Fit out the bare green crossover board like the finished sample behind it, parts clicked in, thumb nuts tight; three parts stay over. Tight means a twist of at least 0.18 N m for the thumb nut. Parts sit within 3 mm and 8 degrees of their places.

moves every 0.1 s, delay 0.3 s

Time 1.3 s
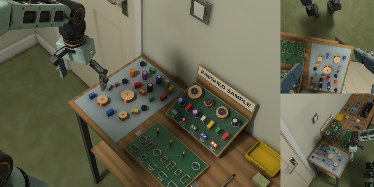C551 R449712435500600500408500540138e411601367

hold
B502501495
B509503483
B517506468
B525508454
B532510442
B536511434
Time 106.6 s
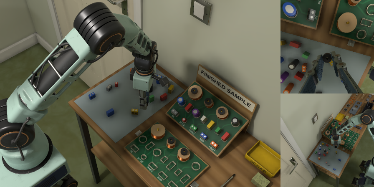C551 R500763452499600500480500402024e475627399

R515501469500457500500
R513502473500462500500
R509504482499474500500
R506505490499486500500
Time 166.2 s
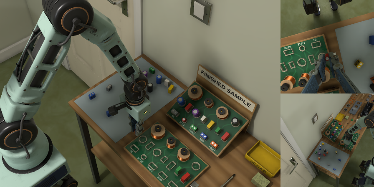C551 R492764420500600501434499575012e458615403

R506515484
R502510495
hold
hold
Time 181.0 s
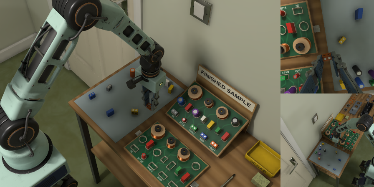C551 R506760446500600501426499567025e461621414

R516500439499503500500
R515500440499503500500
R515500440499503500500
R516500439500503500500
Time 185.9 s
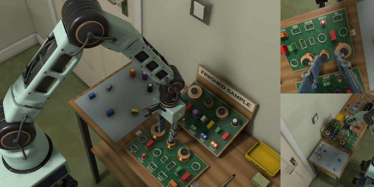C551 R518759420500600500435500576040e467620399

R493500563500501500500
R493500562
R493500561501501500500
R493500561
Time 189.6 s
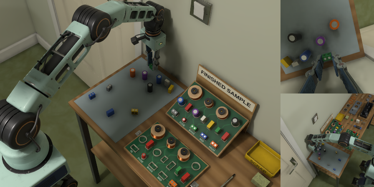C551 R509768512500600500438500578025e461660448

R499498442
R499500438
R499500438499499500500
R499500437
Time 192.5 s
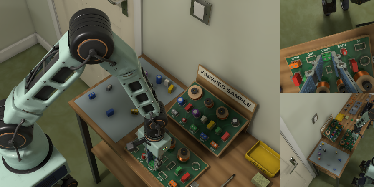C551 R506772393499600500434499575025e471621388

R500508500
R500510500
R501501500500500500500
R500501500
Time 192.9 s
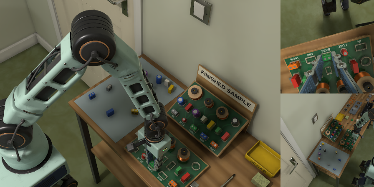C551 R506773393499600501434499575025e472622387

hold
hold
hold
hold
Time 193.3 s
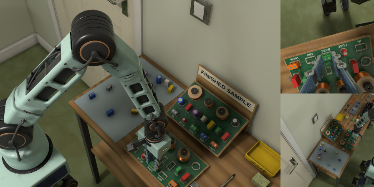C551 R506773393499600501434499575025e472622387

R500501500500500500510
R500501500500500500506
hold
hold
R500497500
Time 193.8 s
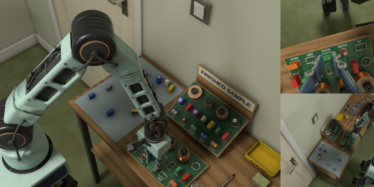C551 R506773393499600501434499575030e472622387

R500489500
R499481503
R499477514
R500480529500500500508
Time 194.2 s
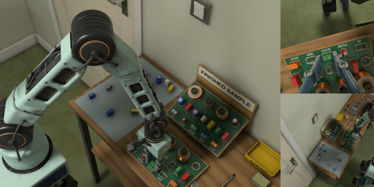C551 R506772393499600501434499575031e472622387

R500488546
R499497558
R499500564
R498500566
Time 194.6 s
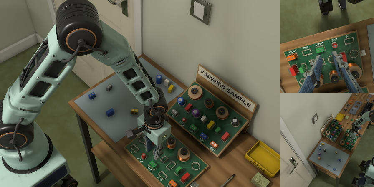C551 R506763402500600501434499575034e465616390

R498501565
R499501566
R499500566
R499500564
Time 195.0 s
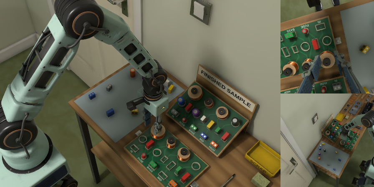C551 R506763430499600500434500575039e463619405

R499500565
R499501565
R499502560
R499505553
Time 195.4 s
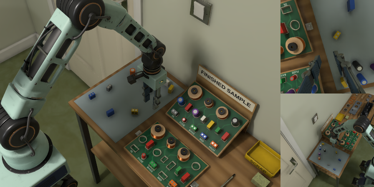C551 R506763458499600500434500575039e462626420

R499509534
R500511516
R501507506
hold
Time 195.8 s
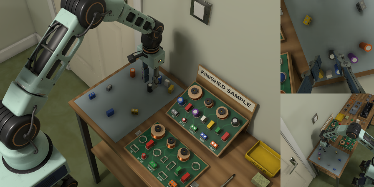C551 R506765483499600499434500575039e461636434

hold
hold
hold
R500504500
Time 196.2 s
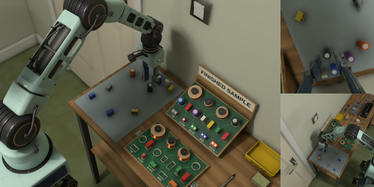C551 R506767486499600500434500575039e461640437

R500509500
R500513500
R500514499
R500511499
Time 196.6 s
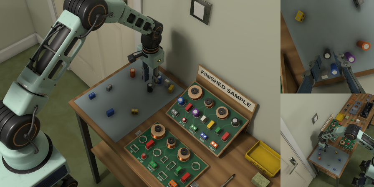C551 R506768485500600500434500575039e461640437

R500507500500500500461
R500504500
hold
R500500500
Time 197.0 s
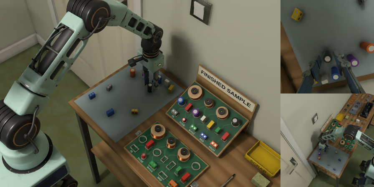C551 R506773485499600500434500575039e463643438

hold
hold
R500498500
R500488499
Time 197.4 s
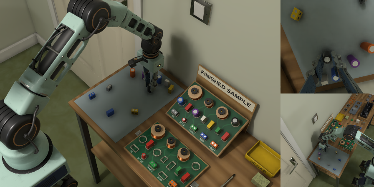C551 R506774485499600500434500575023e463644438

R502476495
R508464483
R514457469
R519465454
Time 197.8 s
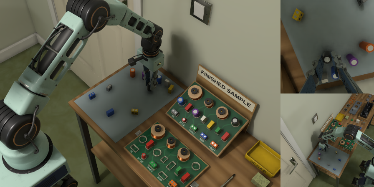C551 R506771485500600500434500575023e462642437

R523480445
R526492442
R526497441
R526500440
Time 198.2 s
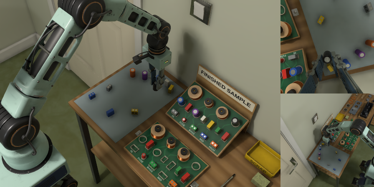C551 R513755469500600501434499575023e461630427

R525500442
R526500440
R526500439
R526500441
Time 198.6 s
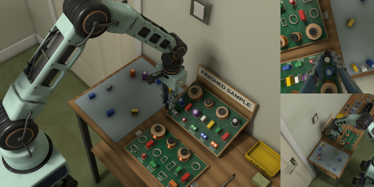C551 R524754443499600501434499575023e466625413

R526500442
R526501441
R524504444
R519516456
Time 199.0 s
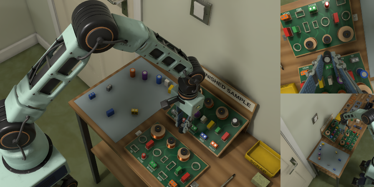C551 R535754417499600501434499575023e472624400

R514528469
R507532485
R502526495
R500514500
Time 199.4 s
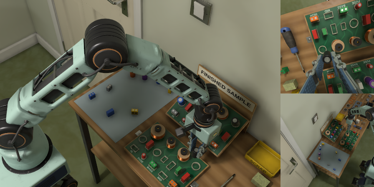C551 R544759395499600501434498575023e478628388

hold
hold
hold
hold
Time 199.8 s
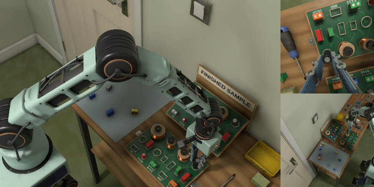C551 R545768393499600501434499575023e484635387

R500500500
R500501500
R500503500
R500505500
R500506500
R500506500
R500506500
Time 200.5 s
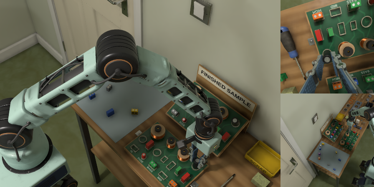C551 R545768393499600501434499575023e484635387

R500505500
R500508500
R500510500
R500510500
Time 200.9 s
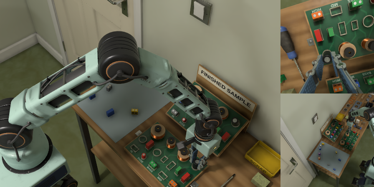C551 R545770393499600501434499575023e485636387

R501501500
R500501500
hold
hold
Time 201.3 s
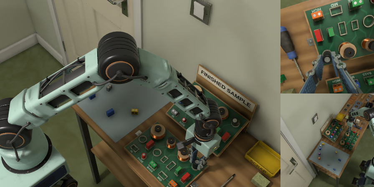C551 R545771393500600500434499575023e485637387

hold
hold
R500501500500500500510
R500501500500500500506
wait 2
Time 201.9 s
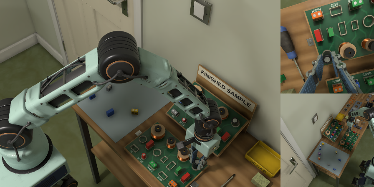C551 R545771393500600500434500575023e485636387

hold
R500492500
R500481500
R498468506500502500500
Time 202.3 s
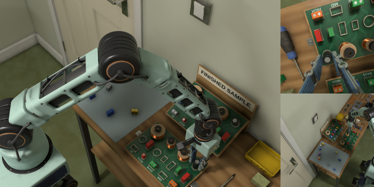C551 R545771393500600500434500575029e485636387

R497458514500506500496
R494463531499513499500
R490477547499520499500
R486490559499525499500
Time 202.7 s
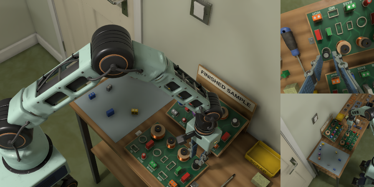C551 R544761394500600500436500576029e482632387

R487497561499526499500
R487500562499526499500
R486501564500527498500
R486500562500527498500
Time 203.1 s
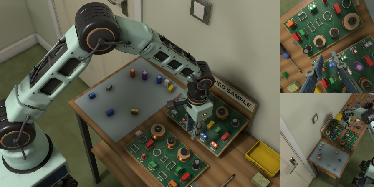C551 R540752415502600499462502593025e473625400

R485500563500528498500
R486500564500527497500
R486501564500527497500
R487502562501527497500
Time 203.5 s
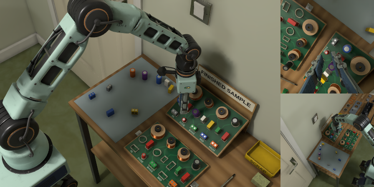C551 R535752443503600496502504600025e467629417

R487505562501527497500
R487516560501526497500
R487530556501524497500
R492535539501517498500
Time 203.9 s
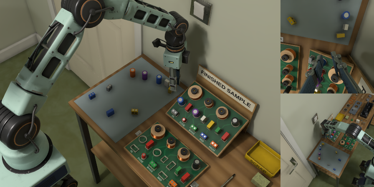C551 R529752470505600494542503591025e460636435

R495530522501510499500
R499518509
R500507503
hold
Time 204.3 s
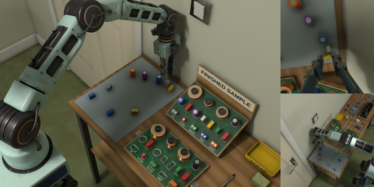C551 R525764491506599492568502574025e457653448

R501500499
hold
hold
R500505499
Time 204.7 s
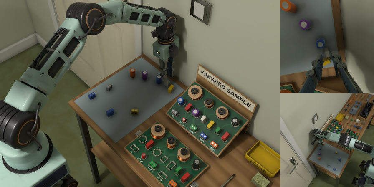C551 R524767493507599492569501572025e458658450

R500511499500501499500
R500516500
R500516501500500500500
R500512500
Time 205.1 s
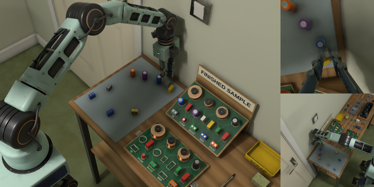C551 R525769492507599493569501572025e458658450

R500509500500500500474
R500504500
hold
hold
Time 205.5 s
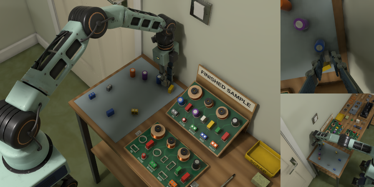C551 R525775492507599492570501572025e459662451

hold
hold
R500498500
R500490500
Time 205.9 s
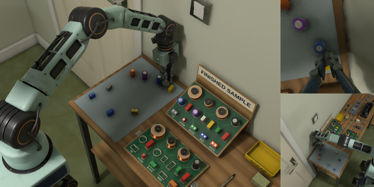C551 R525776492507599492570500572011e459662451

R500479500
R500465498500499500500
R499456494500497500500
R498459481500491500500
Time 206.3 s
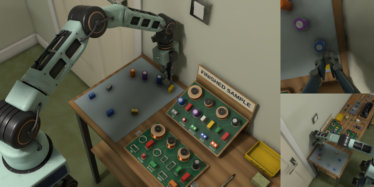C551 R525773492507599493570500572011e458661451

R498469466499485501500
R498483452499479501500
R496494445499475501500
R495499439500473500500
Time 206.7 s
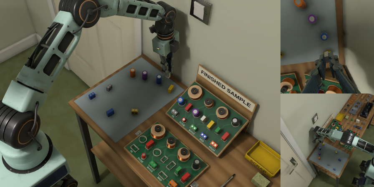C551 R524756487509599494562499579011e455648447

R496500439500472500500
R496500439499472501500
R496500440499473501500
R495500439499472501500
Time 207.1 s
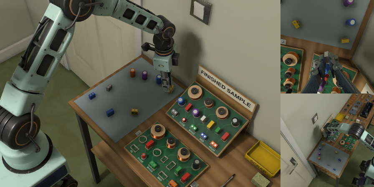C551 R522753462511599498528499596011e454630433

R496500439499472500500
R496500441499472500500
R495501439499472501500
R496505440500473501500
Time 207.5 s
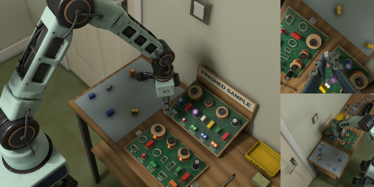C551 R519753436510599502486499599011e457619414

R497511445500475500500
R497523457499480500500
R498533473499487500500
R499534487499494500500
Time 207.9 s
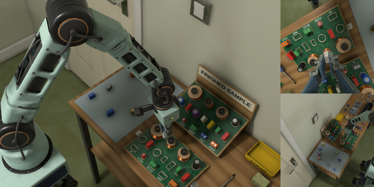C551 R517754410509599506447499585011e460614394

R499526495500498500500
R500513499
hold
hold
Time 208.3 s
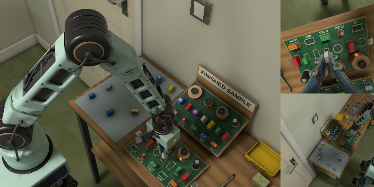C551 R516767400507599507434499575011e470619385

hold
R500501500
R500503500
R500504500
R500505500
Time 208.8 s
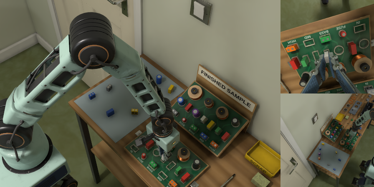C551 R516769400507599507434499575011e472621384

R500505500
R499505500
R500506500
R500507500
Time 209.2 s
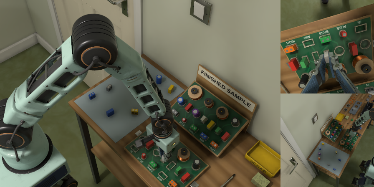C551 R516771400508599508434499575011e473622384

R500509500
R500510500
R501501500
R500501500
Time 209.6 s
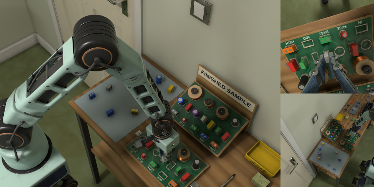C551 R516772400508599507434499575011e474623385

hold
hold
hold
hold
